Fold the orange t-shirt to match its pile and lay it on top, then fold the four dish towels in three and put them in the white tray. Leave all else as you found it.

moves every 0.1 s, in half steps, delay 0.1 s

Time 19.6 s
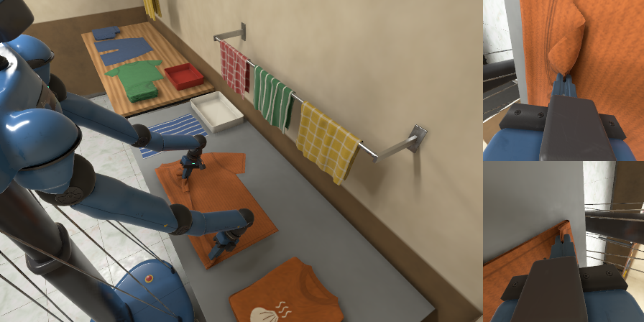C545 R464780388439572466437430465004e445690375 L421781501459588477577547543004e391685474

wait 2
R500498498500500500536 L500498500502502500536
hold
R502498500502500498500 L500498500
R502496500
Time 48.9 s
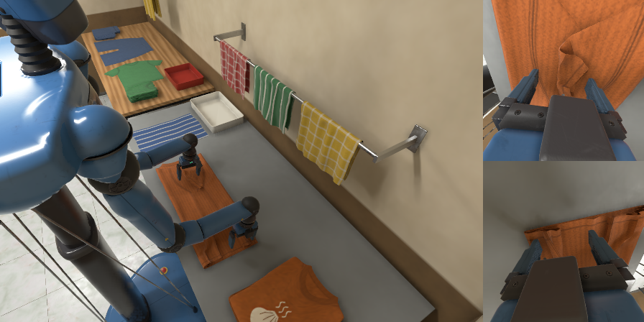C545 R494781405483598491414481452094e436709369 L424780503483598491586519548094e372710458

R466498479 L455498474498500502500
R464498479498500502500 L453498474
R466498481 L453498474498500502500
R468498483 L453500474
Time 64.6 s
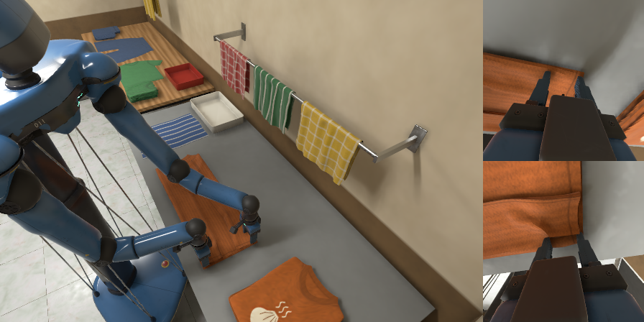C545 R455784388500600500549500413050e378725367 L505784414500600500549500413050e433707444

R500504500 L500506500
L498506500
R500502500 L500506500
R500502500
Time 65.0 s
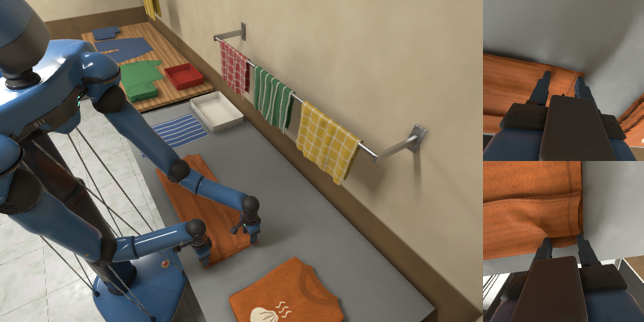C545 R455785388500600500549500413050e378725367 L505785414500600500549500413050e433707444

R500504500 L500504500
hold
L500506500
hold
hold
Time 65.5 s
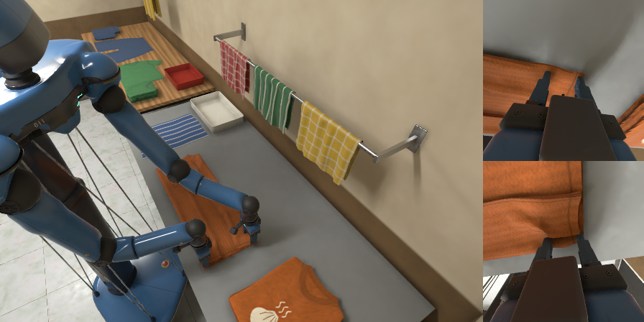C545 R455785388500600500549500413050e378725367 L505785414500600500549499413050e433707444

R500502500500500500490 L498504502500500502490
R498504504500500502490 L497506506500500502490
R497504508500500502490 L495506509500500500490
R495502511 L493506513
R493504511500500500490 L491506513502500502490
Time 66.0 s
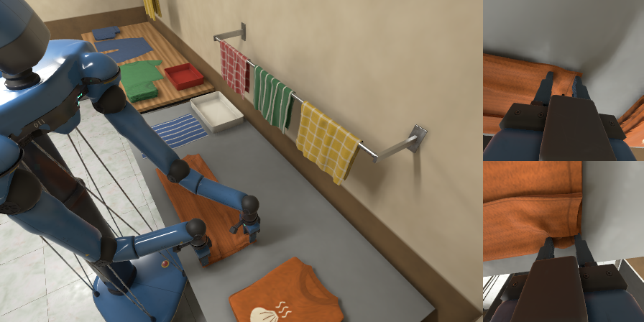C545 R454785390500600500549500413040e377725368 L504785416501600499549499413040e432708445

R493504511500500500490 L491508513502500502490
R493504511500500500490 L491508511500500500490
R495504511500500500490 L491508511
R495506509500500500490 L493508511
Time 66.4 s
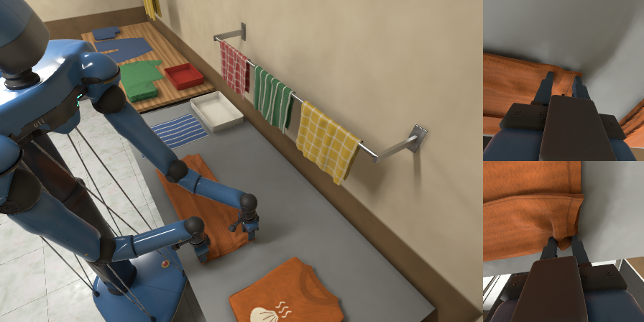C545 R453785392500600500549500413030e376725368 L503785418501600499549499413040e430710447

R497506506500500502490 L495508509
R498504502500500502490 L496508504500500502490
R500506500500500502490 L498508502500500502490
R500506500500502500493 L498508502502500502490
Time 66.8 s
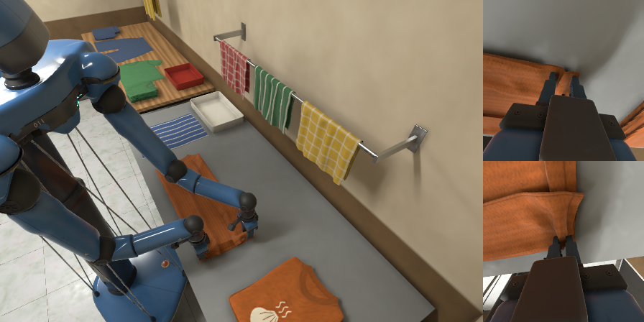C545 R452785393500600500549500413013e376725368 L503785419501600499549499413025e430710447

R500506498500502500494 L498508502502500502490
R500506498500500502500 L498510502500500502490
L498510502500500502492
L498510502500500502494
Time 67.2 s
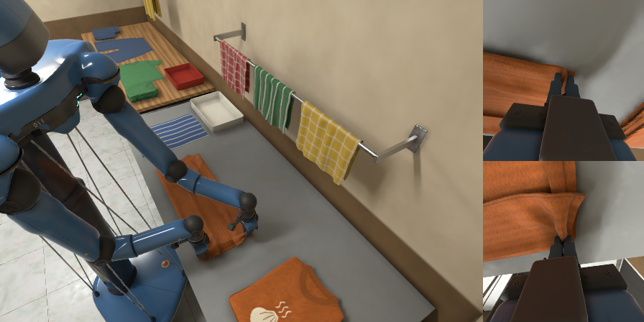C545 R452785393500600500549500413008e376725368 L503785419500600500549500413009e430710447

L498510500500500500495
hold
hold
hold
R500496500500500498500 L498498502500502500500
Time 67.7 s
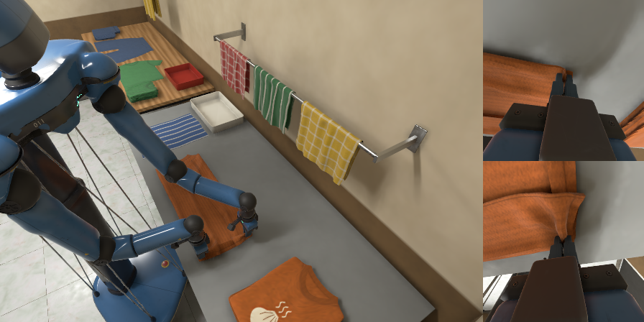C545 R452785393500600500549500413008e376725368 L503785419501600499549499413007e429711447

R498484502501500494500 L496486504500502496500
R497472506503500492500 L497474506499500492500
R495464509503500490500 L495466509499500490500
R493458511503500488500 L493460511497500488500
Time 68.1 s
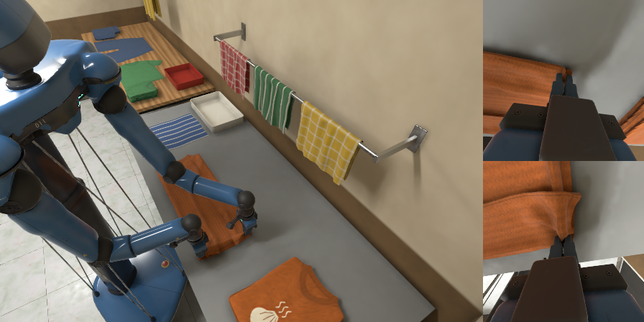C545 R452781394505600501549499413007e372726367 L502781420505600499548497413007e424714449

R491456513503500486500 L491454515497500488500
R491454515503500486500 L492452517497500488500
R491452515503500486500 L492452517497500488500
R490450519502500484500 L490450519499500486500
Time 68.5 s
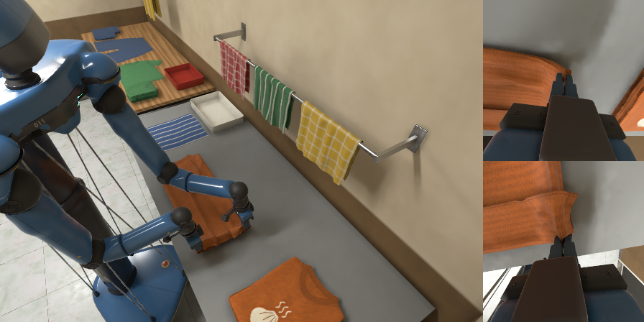C545 R450771397516599503548495413007e367727366 L500771423514599496548490413007e416719453

R488448521504500482500 L488450521496500482500
R486448523504500482500 L486450523496500480500
R484450526504500482500 L484450526496500482500
R485452528504500482500 L484452526497500484500
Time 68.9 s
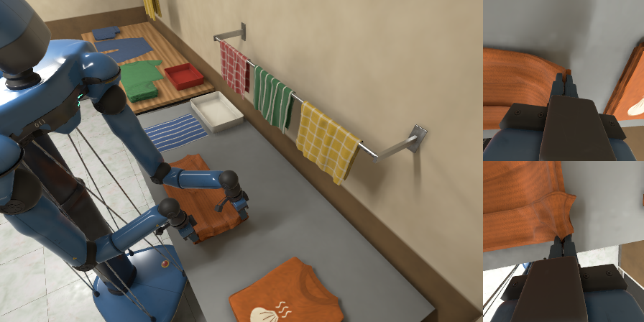C545 R447759402530595506547491412007e361727364 L497759428527596494546481413006e407723457

R486458525502500484500 L486458525497500486500
R488462523503500488500 L488464521497500488500
R488470519503500490500 L492470519497500490500
R493484509 L495482511499500494500
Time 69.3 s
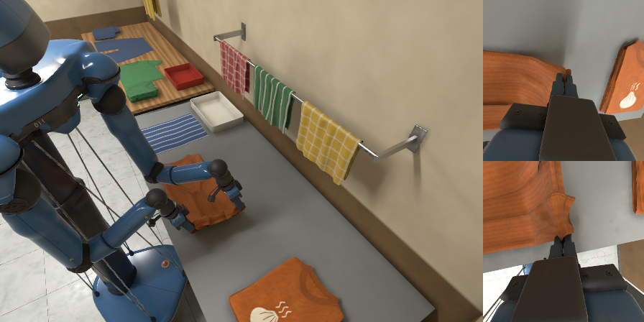C545 R444750407541591508546487412007e358728363 L494750433537593491544474414006e401725460

R498494502 L498494502
hold
hold
hold
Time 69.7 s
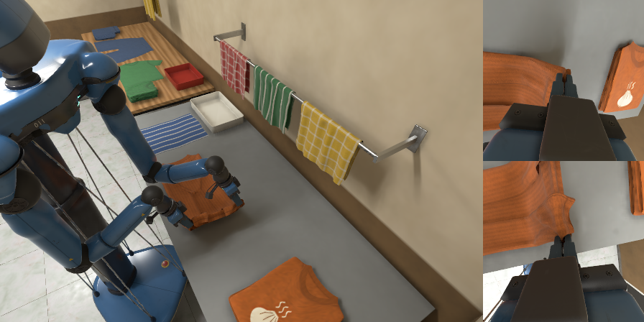C545 R444748408542590509546487412007e358728363 L494749434538592491543474414006e400725460

hold
hold
B499501500
B497504500
B493508500
